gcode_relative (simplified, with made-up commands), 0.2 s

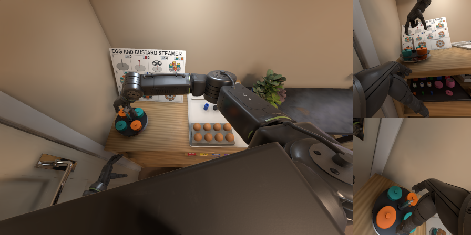R 471 138 152, -7 -1 -100, 52 86 -4, 81, tips 12 -10 103, 20 89 104, 5 89 105, -8 34 56, -18 33 50. L 265 218 8, 27 -57 -78, -96 -9 -27, 81, tips 13 10 103, 18 -89 104, 3 -90 105, -11 -90 102, -24 -88 86. Base. Head -15 60. Camera 116 -16 632, 48 -13 -87, -26 -97 0

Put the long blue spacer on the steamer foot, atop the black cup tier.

T1 G91 G1 X0.5 Y-0.8 Z1.3
T1 M100 (thumb) -0.1 3.1 1.0
T1 M100 (index) -0.1 -1.5 0.2
